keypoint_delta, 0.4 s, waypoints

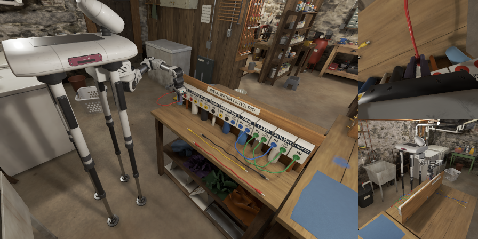R 33 634 1118, 13 99 6, -50 1 87, 11. Base. Camera 1625, 2 59 81, 100 -4 0

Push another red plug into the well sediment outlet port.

R505491536493500517498500494 B500500500
